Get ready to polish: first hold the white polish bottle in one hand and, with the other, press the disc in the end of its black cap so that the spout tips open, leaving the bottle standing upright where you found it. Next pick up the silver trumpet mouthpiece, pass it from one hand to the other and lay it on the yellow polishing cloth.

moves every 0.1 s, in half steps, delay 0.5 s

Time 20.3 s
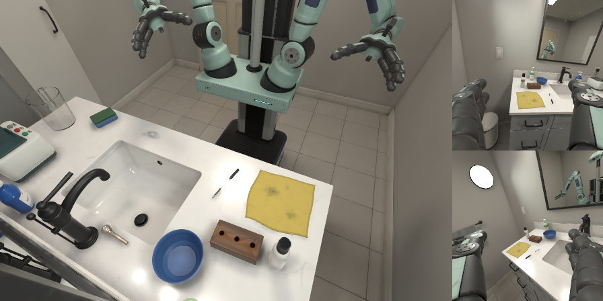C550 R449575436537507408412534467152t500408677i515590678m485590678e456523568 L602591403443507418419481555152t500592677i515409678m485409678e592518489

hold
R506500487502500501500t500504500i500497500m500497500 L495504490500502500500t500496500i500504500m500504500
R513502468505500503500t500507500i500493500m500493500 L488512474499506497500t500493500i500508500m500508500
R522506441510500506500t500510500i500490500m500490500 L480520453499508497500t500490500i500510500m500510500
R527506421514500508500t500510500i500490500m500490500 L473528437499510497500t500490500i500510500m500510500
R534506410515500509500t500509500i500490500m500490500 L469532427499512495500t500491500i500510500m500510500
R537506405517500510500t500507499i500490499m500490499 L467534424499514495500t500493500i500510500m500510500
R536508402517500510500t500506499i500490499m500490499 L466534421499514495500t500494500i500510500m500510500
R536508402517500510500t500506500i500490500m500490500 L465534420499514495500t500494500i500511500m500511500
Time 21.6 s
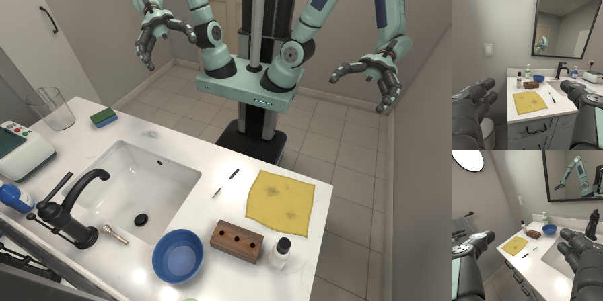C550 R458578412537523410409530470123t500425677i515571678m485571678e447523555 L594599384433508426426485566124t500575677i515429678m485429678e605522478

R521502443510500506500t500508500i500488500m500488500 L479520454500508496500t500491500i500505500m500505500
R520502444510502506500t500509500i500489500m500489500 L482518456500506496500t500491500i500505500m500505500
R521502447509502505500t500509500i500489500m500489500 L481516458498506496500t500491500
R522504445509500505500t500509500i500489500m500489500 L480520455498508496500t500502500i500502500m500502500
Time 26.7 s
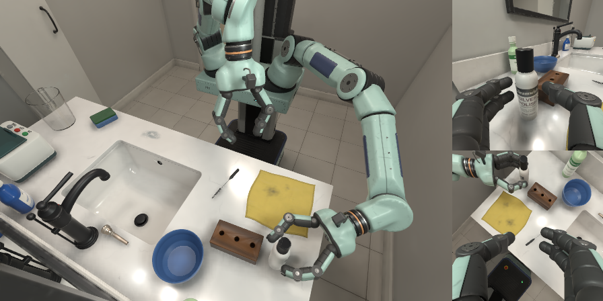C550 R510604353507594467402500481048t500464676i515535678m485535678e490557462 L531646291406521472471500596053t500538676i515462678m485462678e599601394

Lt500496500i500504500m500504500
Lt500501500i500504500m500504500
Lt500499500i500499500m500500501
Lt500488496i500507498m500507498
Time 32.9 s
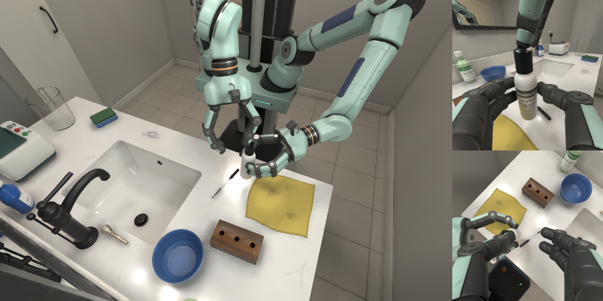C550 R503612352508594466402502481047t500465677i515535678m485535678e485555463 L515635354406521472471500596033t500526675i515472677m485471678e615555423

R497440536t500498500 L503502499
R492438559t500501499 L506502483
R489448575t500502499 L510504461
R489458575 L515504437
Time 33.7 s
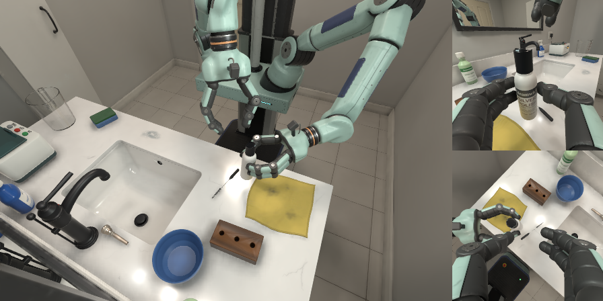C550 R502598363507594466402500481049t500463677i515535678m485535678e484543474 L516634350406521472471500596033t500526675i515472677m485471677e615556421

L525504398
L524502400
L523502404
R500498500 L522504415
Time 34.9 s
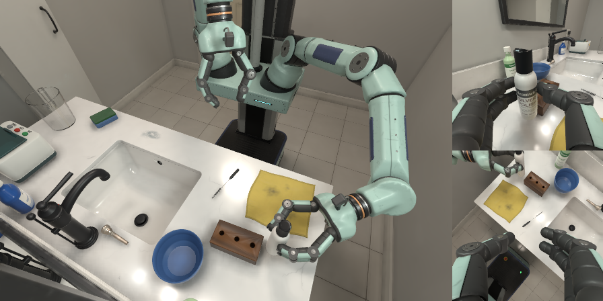C550 R500592375507594466402500481049t500464677i515535678m485535678e481534486 L530637295406521473472499596033t500526675i515472677m485471677e603589398

L500512500
hold
hold
R483510490500496504500 Lt500485495i500512497m500513496
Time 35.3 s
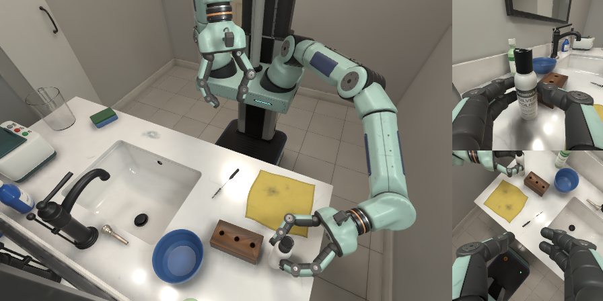C550 R500592375507594466402500481049t500464677i515535678m485535678e481534486 L531645291406521472471500596033t500526675i515472677m485471677e599601394

R464520478498492511500 Lt500498500i500501500m500501500
R448530466498488515500 Lt500501500i500499500m500499500
R439536458499486518500
R430540453499484521500 Lt500500499i500500499m500499500
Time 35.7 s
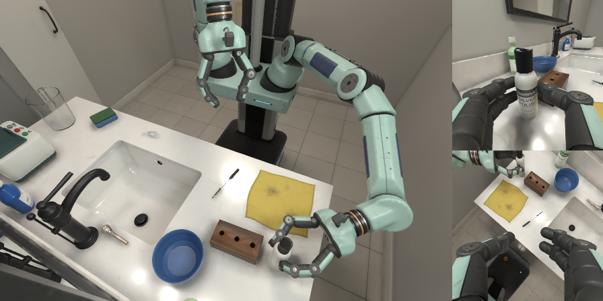C550 R500592375507594466402500481049t500464677i515535678m485535678e481534486 L531646291406521472471500596033t500527676i515472677m485472677e599602394

R426542452498484522500 Li500499500
R426542452496482521500 Lt500503500i500496500m500496500
R426542452496482521500 Lt500510500i500491500m500491500
R426542452496484521500 Lt500513500i500489500m500490500
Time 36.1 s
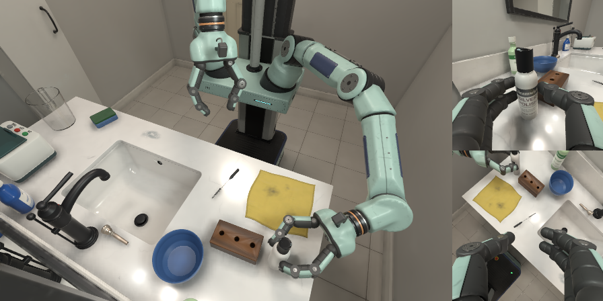C550 R490598368500594466404490473049t500464677i515535678m485535678e479538480 L531647291406521472471500596038t500530677i515470678m485469678e599602394

R426542452496484521500 L502498501t500509500i500493500m500494500
R426540452496482521500 L513492506
R426542452498482522500 L529484510
R426542452497484524500 L551472517499500497500
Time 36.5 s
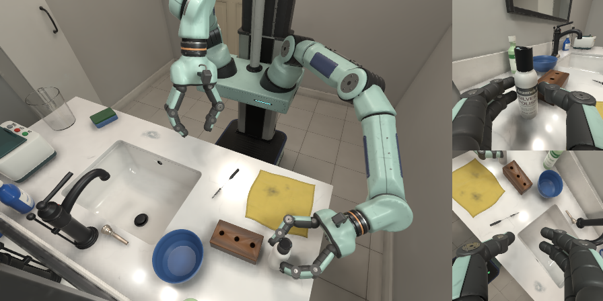C550 R474607358490593464411475461048t500464677i515535678m485535678e476545472 L531647291406521471471500596045t500533676i515466678m485465678e600602394

R426542452495484523500 L566460519501500494500
R426540452496482521500 L566440519505502484500
R426542452496482521500 L555426517508502475500
R424544451496482521500 L541420513511500467500
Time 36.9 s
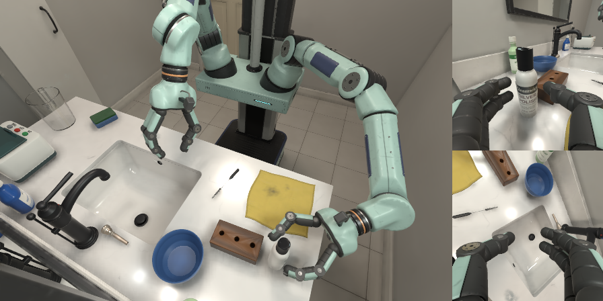C550 R460615349482590461421463452048t500464677i515535678m485535678e474551466 L533646292406521471471500596060t500542676i515459677m485460678e600601394

R426542452495482523500 L530422512510500464500
R426542452495484523500 L524424507510502464500
R428544454496484521500 L522428506512502465500
R432552454496484518500 L520436505510500469500
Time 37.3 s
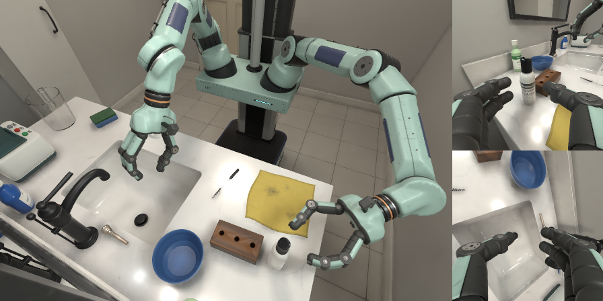C550 R444624338472586457435450443048t500464677i515535678m485535678e470561458 L546636295408529472471500596060t500542676i515459677m485460678e607591399

R441558459497486517500 L516444505508500472500
R461562472497492512500 L512456503505502480500
R482560484 L506472501504502486500
R494548491 L502486504
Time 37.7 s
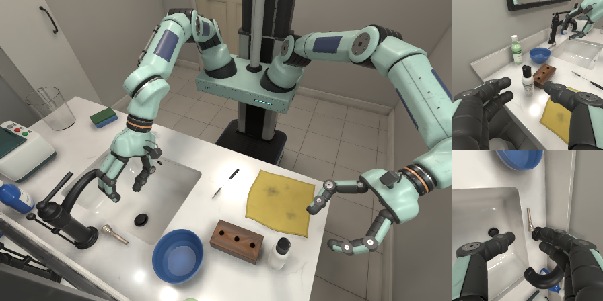C550 R426634327464579451453439436048t500464677i515535678m485535678e463579449 L554619298420555476471500596060t500542676i515459677m485460678e600575403

R496534495 L501494503502500497500
R497516498
R501506498 L498502499
hold
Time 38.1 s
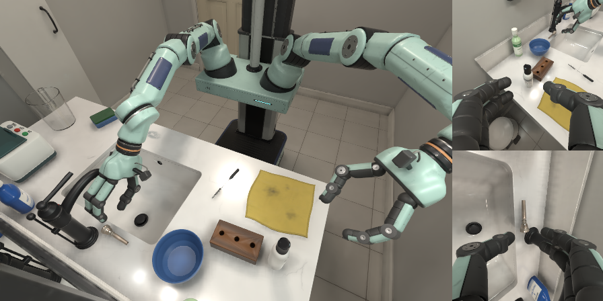C550 R417646321461576448463435434048t500464677i515535678m485535678e459592445 L557610298429567478471500596060t500542676i515459677m485460678e595576401

hold
R500500500500498500500 Li500500501
Lt500507503i500493503m500492502
Lt500524505i500481504m500476504
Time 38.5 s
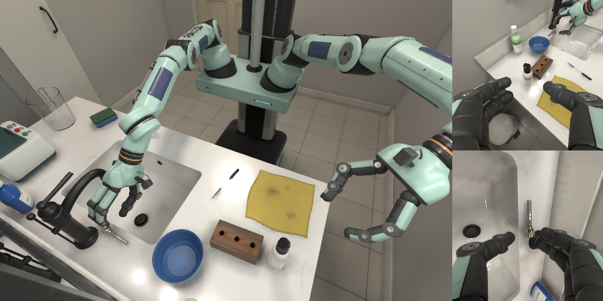C550 R416652320461575447463434434048t500464677i515535678m485535678e459596444 L557609299431570479471500596060t500542676i515459677m485460678e593579399

Lt500539503i500464502m500466503
Lt500540498i500463499m500460498
Lm500472496
Lt500513496i500484496m500484496
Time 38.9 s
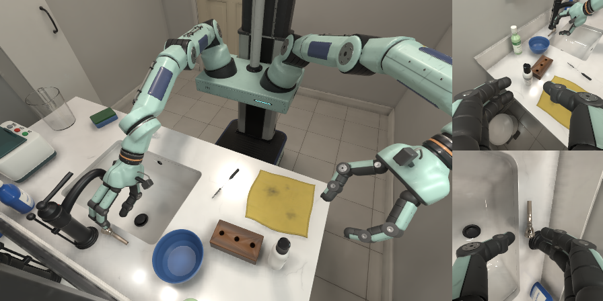C550 R416652320461575447463434434048t500464677i515535678m485535678e459596444 L557609299431569479471500596061t500542676i515459678m485460678e593579399

Lt500505498
hold
Rt500512500i500512500m500512500 Lm500499500
Rt500521497i500521501m500521501 Li500499500
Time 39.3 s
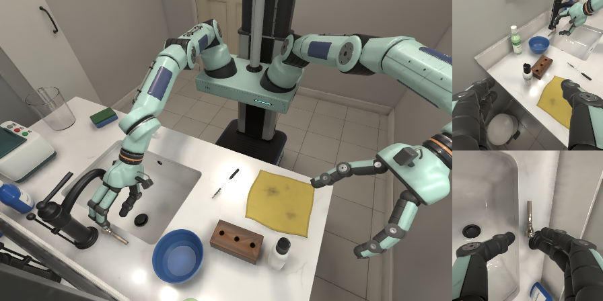C550 R416652320461575447463434434048t500464677i515535678m485535678e459595444 L557609299431569479471500596142t500584679i515421681m485419681e593579399

Rt500524494i500521501m500521501
Rt500524493i500522500m500522500
Rt500521493i500519499m500519499
Rt500517494i500516499m500516499
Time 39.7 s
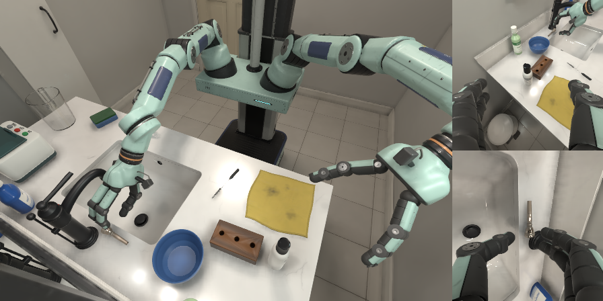C550 R416652320461575447463434434048t500464677i515535678m485535678e459595444 L557609299431569479471500596152t500592677i515410678m485410678e593579399

Ri500511499m500511499
hold
hold
hold
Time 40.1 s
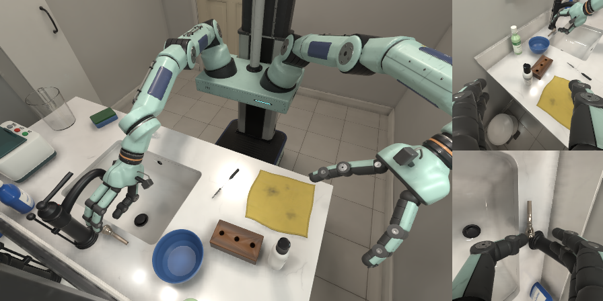C550 R416652320461575447463434434046t500493671i515561679m485561679e459595444 L557609299431569479471500596152t500593676i515409678m485409678e593579399

R502510501 Lt500496500i500504500m500504500
R502522501 Lt500492500i500507500m500507500
R502534501500498500500 Lt500490500i500510500m500509500
R501540503 Lt500490500i500510500m500510500
R502536504500498500500 Lt500491500i500510500m500510500
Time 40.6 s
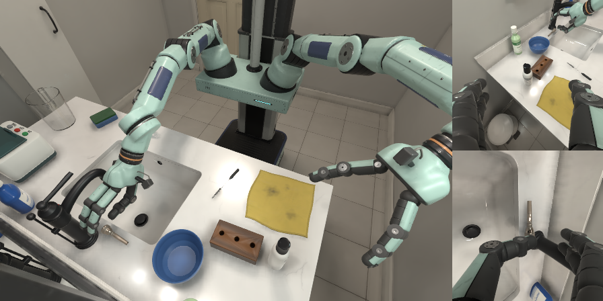C550 R416652320461575447463434434046t500506666i515574678m485574678e459595444 L557609299431569479471500596152t500593676i515409678m485409678e593579399

R502528501 Lt500493500i500510500m500511500
R500522500500498500500 Lt500494500i500511500m500510500
R500522500 Lt500494500i500511500m500511500
R500518500 Lt500493500i500511500m500511500
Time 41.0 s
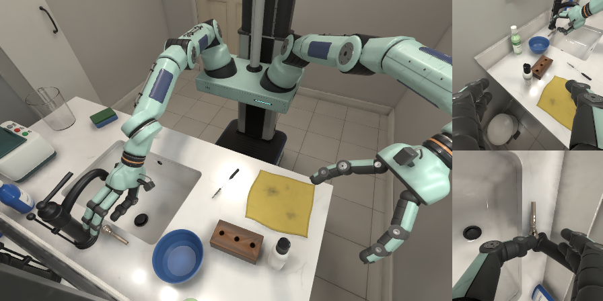C550 R416656320461575447464434434046t500506666i515575678m485575678e459596444 L557609299431569479471500596145t500585677i515417678m485417678e593579399

R500516500 Lt500493500i500511500m500511500
Lt500492500i500511500m500511500
R499504502 Lt500492500i500512500m500511500
Lt500491499i500512497m500511498
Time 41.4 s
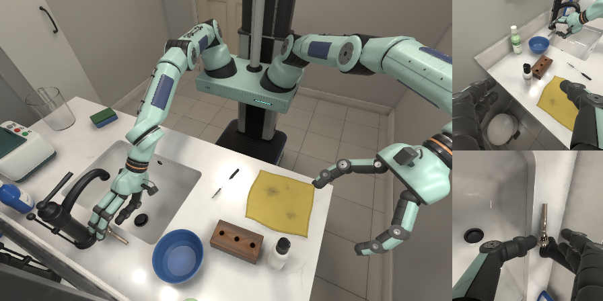C550 R417663320462575446465434433046t500506666i515575678m485575678e459597444 L557609299431569479471500596122t500574677i515430678m485430679e593579399

Lt500491499i500512492m500511493
R500498500 Lt500491499i500511487m500511488
Lt500491500i500510485m500510485
Lt500490497i500509490m500510489
